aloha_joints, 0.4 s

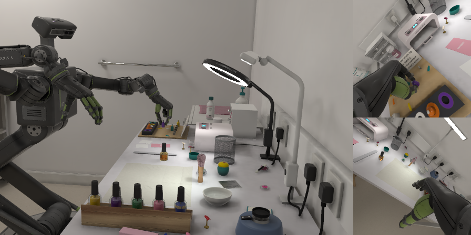R joints 44 120 -33 113 112 -58 6, 343 -477 203, 0 0 -100, 100 0 0, 96, tips 15 -12 123, 21 106 124, 4 106 125, -13 107 122, -28 104 102. L joints 76 44 -70 108 54 -80 51, 529 154 59, 0 1 -100, -99 17 0, 3, tips 15 -33 124, 16 -58 126, 7 -44 68, -10 -40 61, -21 -39 55. Torso joints 237. Base. Camera 741 -1560 455, -9 97 -21, 100 9 3
[1.320, 0.774, -1.216, 1.893, 0.946, -1.390, 0.892, 0.03, 0.015, -0.033, 0.124, 0.016, -0.058, 0.126, 0.007, -0.044, 0.068, -0.010, -0.040, 0.061, -0.021, -0.039, 0.055, 0.775, 2.100, -0.577, 1.973, 1.958, -1.017, 0.099, 1.00, 0.015, -0.012, 0.123, 0.021, 0.106, 0.124, 0.004, 0.106, 0.125, -0.013, 0.107, 0.122, -0.028, 0.104, 0.102, 0.237, 0.000, 0.000, 0.000]

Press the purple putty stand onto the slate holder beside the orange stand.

[1.358, 0.750, -1.188, 2.091, 0.969, -1.557, 1.055, 0.00, 0.017, -0.048, 0.118, 0.019, -0.041, 0.119, 0.007, -0.044, 0.065, -0.010, -0.041, 0.058, -0.021, -0.040, 0.053, 0.775, 2.100, -0.577, 1.973, 1.958, -1.017, 0.099, 1.00, 0.015, -0.012, 0.123, 0.021, 0.106, 0.124, 0.004, 0.106, 0.125, -0.013, 0.107, 0.122, -0.028, 0.104, 0.102, 0.237, 0.000, 0.000, 0.000]
